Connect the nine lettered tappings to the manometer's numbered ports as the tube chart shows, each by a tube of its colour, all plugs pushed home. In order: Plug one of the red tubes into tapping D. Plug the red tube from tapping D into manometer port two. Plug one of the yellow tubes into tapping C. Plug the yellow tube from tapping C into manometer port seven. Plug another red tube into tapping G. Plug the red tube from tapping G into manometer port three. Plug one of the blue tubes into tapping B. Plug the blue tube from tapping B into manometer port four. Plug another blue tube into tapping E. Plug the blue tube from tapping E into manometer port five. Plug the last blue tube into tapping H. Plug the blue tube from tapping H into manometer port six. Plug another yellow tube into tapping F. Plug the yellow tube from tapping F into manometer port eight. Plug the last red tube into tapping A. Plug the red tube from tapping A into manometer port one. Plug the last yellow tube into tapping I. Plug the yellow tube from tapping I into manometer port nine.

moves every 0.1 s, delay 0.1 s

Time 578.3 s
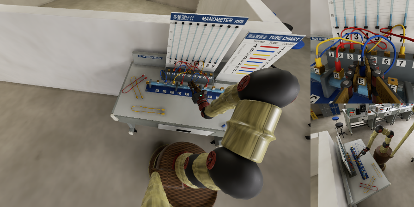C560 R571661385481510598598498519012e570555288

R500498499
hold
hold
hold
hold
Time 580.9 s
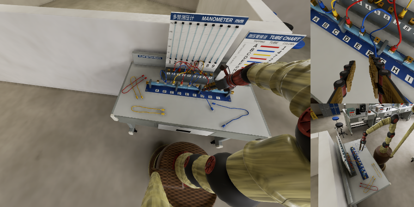C560 R587639355483593531587499549030e554526254

R516499498474490482500
R513498498480492486500
R508499497486495491500
R504499497492497495500
hold
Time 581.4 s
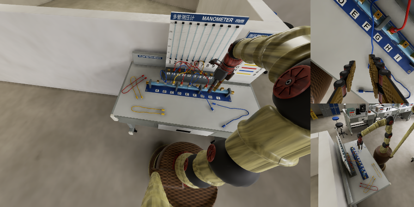C560 R593640353504600494579500561030e557528267

hold
R500499500499500500500
hold
R500499500500500500500
hold
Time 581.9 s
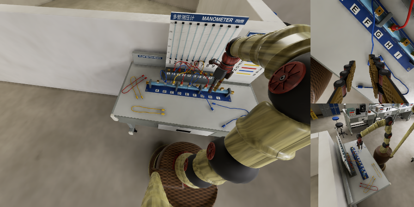C560 R594640353505600492579501562030e557528268

hold
R503501497500502500500
R508506495500506500500
R516513490500512500500
R524519485500518500500
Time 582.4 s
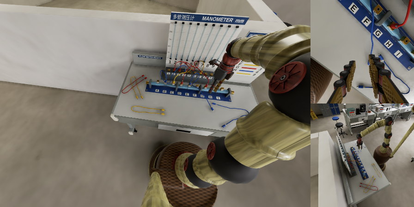C560 R596641352505600492582501557030e558529269

R530523482500521500500
R532524482500522500500
R526520484500519499500
R518514489500514499500
R509507494500508499500
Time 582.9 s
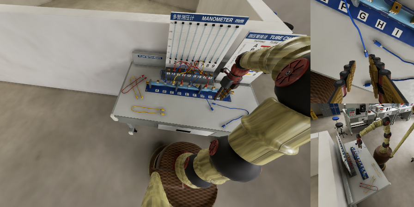C560 R609653344501600491597501525030e564531272

R503502497
hold
hold
hold
hold
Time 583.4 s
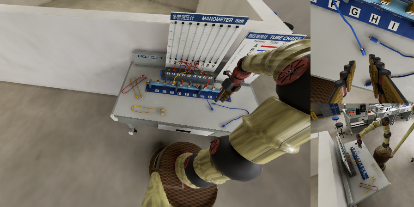C560 R611655343501600490598501521030e565531272

R499498499
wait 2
R499500499501500500500
R499508499503497501500
R500520498505493502500
R500536498509487504500
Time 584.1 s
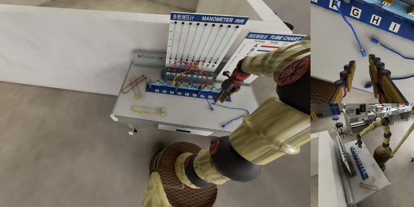C560 R611659343500600494597501525030e566531272

R500548498512483505500
R500548498512483504500
R501540499511486503500
R500528499507492501500
R499519499503497500500
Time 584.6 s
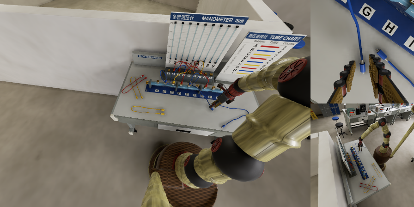C560 R611681343493599510587501548030e573536277

R499511499
R499506499
hold
R499500499
R499500499
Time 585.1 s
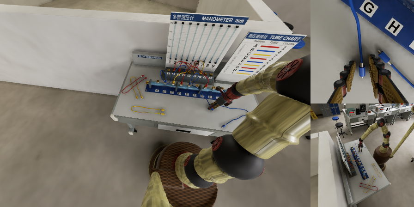C560 R611684343493599511587500549030e575537279

hold
R499500499500500500470
hold
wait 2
R498500498500500501500
hold
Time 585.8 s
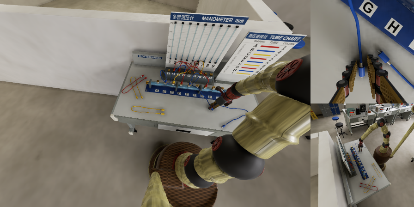C560 R611684343494599511587500549015e575537279

hold
R499499499
hold
hold
hold
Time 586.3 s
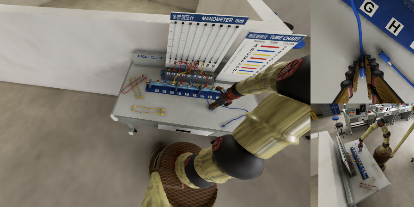C560 R611684343493599511587501549012e575537279

hold
R499492500
R498482501501500500500
R496468506505501501500
R492459513509501503500
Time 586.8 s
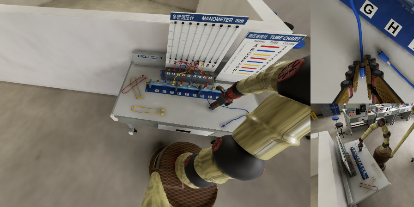C560 R611680343493599512587500549012e572535274

R488450522514502505500
R485446530519502506500
R482443537523503508500
R479444540526503509500
R479444542527503509500
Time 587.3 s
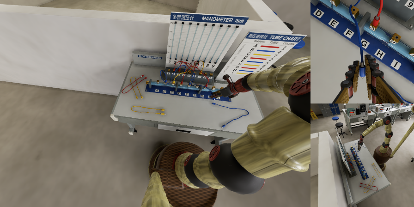C560 R604654358485590542590494544012e563529261

R480445542527503510500
R480449543527503510500e496498495
R479457544526503510500e500501503
R477472547524503510500e506505515
R475487550521503510500e511510528
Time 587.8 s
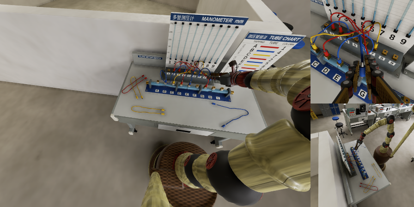C560 R593630381477560577593491535012e560529260

R473503554519503509500
R473515556518503509500
R473524552516502509500
R476529546514502508500
R481531535511502506500
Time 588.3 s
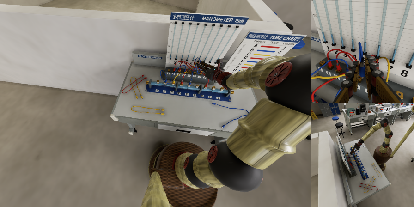C560 R580636408473530591595496530012e567540283

R487531524508501504500
R493526512505501502500
R497520504
R499511500
hold
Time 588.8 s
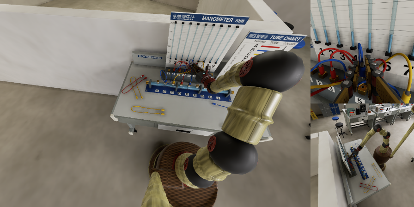C560 R575649417473519594596498528012e571550296

hold
hold
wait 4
R500505499
R500510499
R500512499
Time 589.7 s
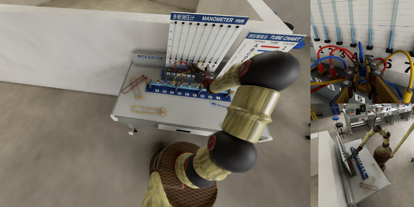C560 R575651418473520594596498528012e571551298

R500509499
R500506499
R500504499
R500505499
R500506500
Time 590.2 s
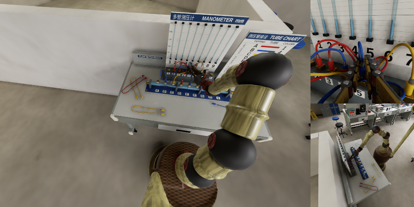C560 R575655418473519594596498528012e572553300

hold
hold
R500508499
R500511499
R500513498
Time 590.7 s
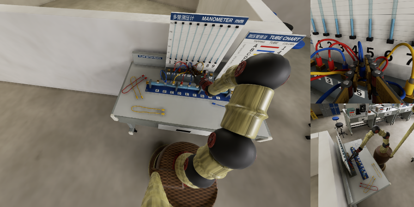C560 R576655418473518595596497528012e573554302

R500515498
R500517498497500500500
R500518498
hold
hold
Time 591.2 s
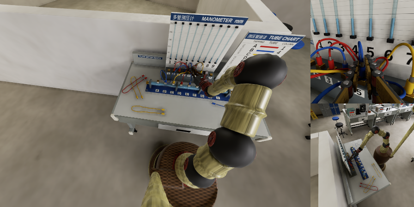C560 R576656419473515595596497528012e574556304

R499506500
R499496501
R499488500
R499483500
R499478499
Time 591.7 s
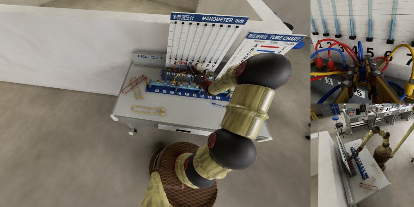C560 R575654418473520594596498528012e571552298

R500480498
R500487497
hold
hold
hold
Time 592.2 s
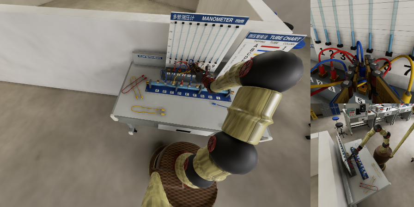C560 R575648418473520594596498528012e570549295

hold
R497499503
R495500506
R494503507
R495505505
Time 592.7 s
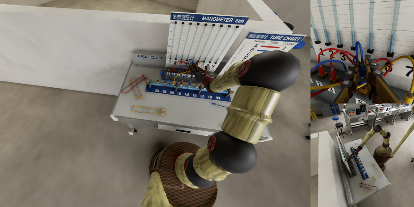C560 R574648419473520594596498528012e570550297

R497507503
R499508500
R502507497
R503504495
R505502493
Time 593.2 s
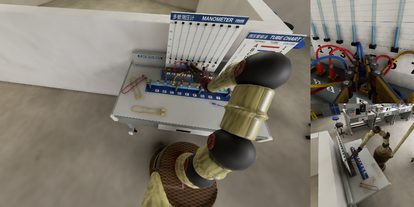C560 R574652420473520594596498528012e571552299

R505501493
R503500495
hold
R500499499
hold
hold
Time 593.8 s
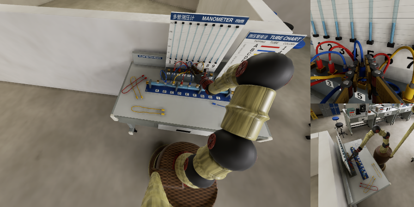C560 R575653418473520594596498528012e572552299

R500501500
R500503501
R500502503
R500501503
R500502498
R502501493
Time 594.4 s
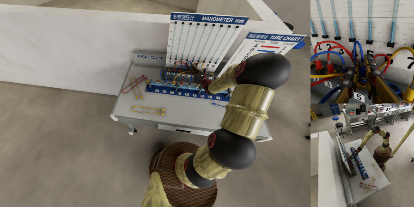C560 R575654420473519594596498528012e572553300

R503500489
R504501488
R504499489
R503499490
R502499493
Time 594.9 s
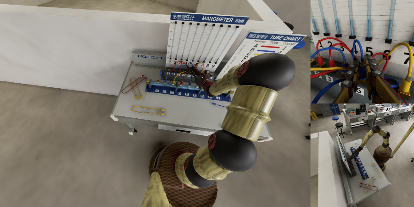C560 R577655415473520594596498528012e573552298

R500498498
R498498503
R496498507
R496498508
R496498508
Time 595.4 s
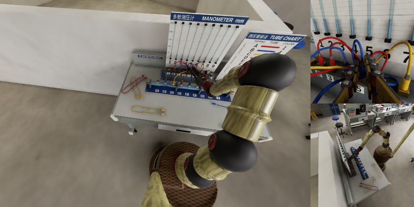C560 R576655416473520594596498528012e572553299

hold
hold
R500498499
hold
hold
R500501499
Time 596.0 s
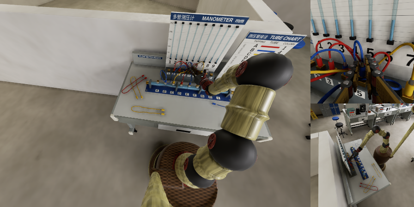C560 R575655418473520594596498528012e572553299

R500503499
R500504499
R499505499
R499505499
hold
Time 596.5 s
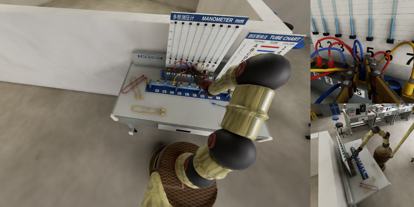C560 R576655418473519594596497528012e572554301

hold
R499507499
R500510499
R500512498
R500513498
R500515498
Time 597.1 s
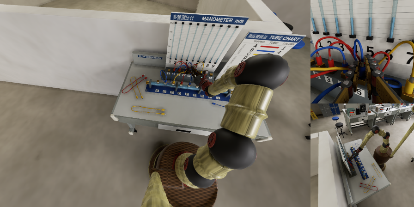C560 R576656418473517595596497528012e573555303

R500516498
hold
hold
R499503500
R499492501
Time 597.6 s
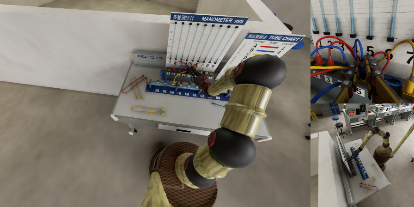C560 R576656419473516595596497528012e574556303

R499483500
R499476499
R500475497
R501480494
R503485489
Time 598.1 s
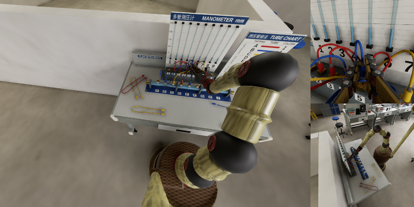C560 R575648417473520594596498528012e570549295

R505492485
R506498484
R505504485
R504509488
R502513492
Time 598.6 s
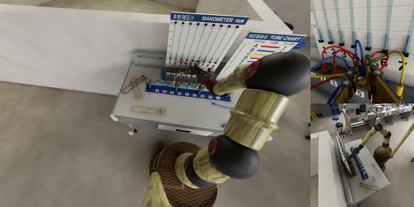C560 R578647410473520594596498528012e571547291

R500514497
R499513499
R499507500
R500501499
R500498499
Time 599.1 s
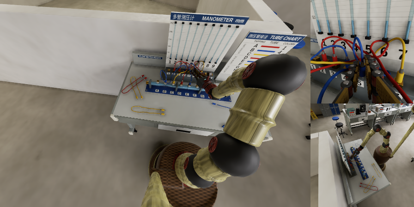C560 R578654409473519594596498528012e573550294

hold
R499499500
R497499505
R495500511
R494500515
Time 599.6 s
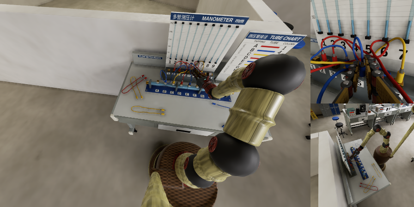C560 R577654411473519594596498528012e573551296

R495500515
R495499514
R495498512
R496498511
R497498510
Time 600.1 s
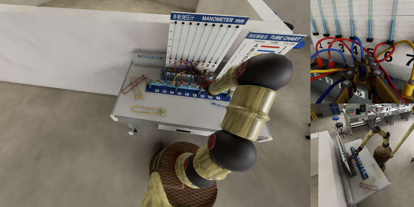C560 R575654419473520594596498528012e571553300

R497499506
R498498501
R500498496
R501498493
R502499492
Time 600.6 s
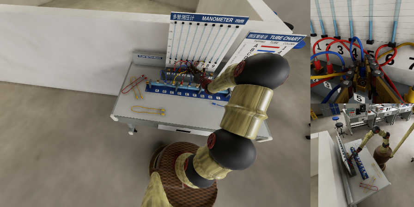C560 R575654420473520594596498528012e571553300

R502499493
hold
R500498498
hold
hold
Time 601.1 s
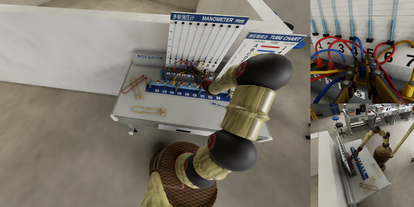C560 R575654418473520594596498528012e572553299

hold
hold
R500498499
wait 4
R500501498
R500503498
R500505499
R500505499
hold
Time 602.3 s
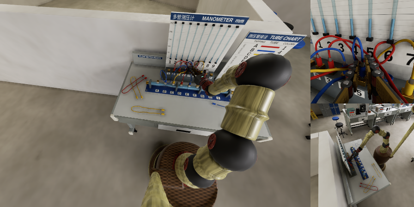C560 R576655418473519594596498528012e572554300

hold
R499506498
R499508498
R500510498
R500512498
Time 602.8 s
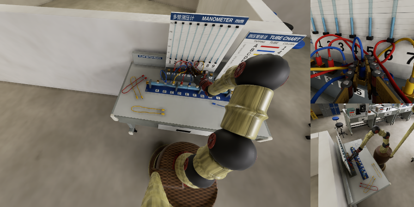C560 R576656418473518595596497528012e573555302

R500513498
R500514498
hold
hold
R500505498497500500510
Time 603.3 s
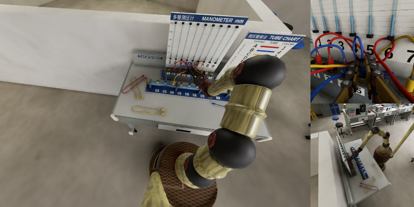C560 R576657419473517595596497528012e574556303

R500499499497500500511
R500498499
hold
hold
hold
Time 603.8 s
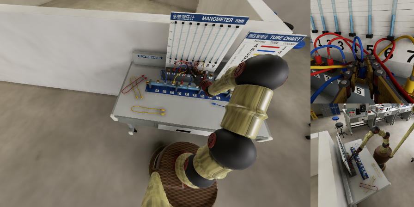C560 R576657418473519594596498528023e573555301

hold
hold
hold
R501496493
R503492486
R506482479
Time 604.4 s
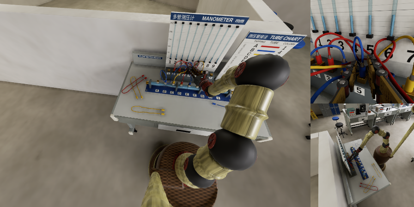C560 R576656416473519594596498528023e573553298

R507473476
R507466476
R506465479
R504471485
R502479491
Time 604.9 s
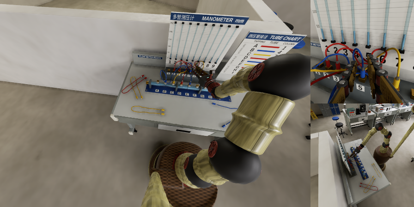C560 R579643405473519594596498528023e570543284

R501489496
Re500496502
hold
hold
R501495492498500499500
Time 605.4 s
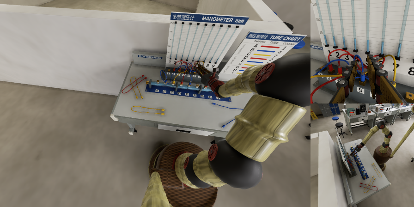C560 R580639404473519594596498528023e569542282

R504491483495500498500
R508485470491500497500
R511481460488500496507
R514476450484500495500
R516474443481500495500
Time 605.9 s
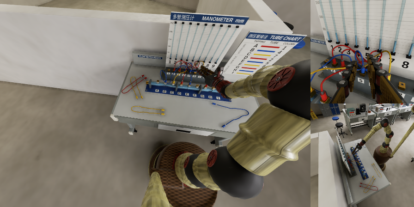C560 R583633390474533591596498528023e562532263

R518475440479500494500
R517478441479499493500
R518481445479497491500
R518486450480494489500
R518493459483487485500
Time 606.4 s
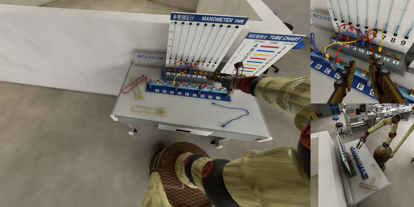C560 R592622361478565573595496531030e547525241

R517500470488479480500
R516508483494469477500
R514514492498460475500
R514517498501455475500
R514517500503453476500
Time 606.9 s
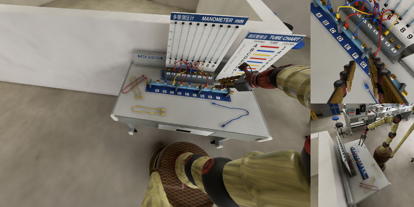C560 R600625350477582552561470573030e552525246

R514517499505452478500
R513517499506452480500
R513517499507452481500
R513517500507451482500
R513517500508451482500
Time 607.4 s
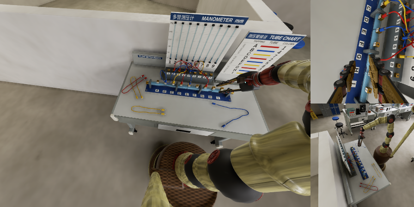C560 R607635350470588537472454585030e564528258

R513517500508451482500
R513516499508451481500
R513516500508452481500
R512517500508452482500
R513516499507451482500
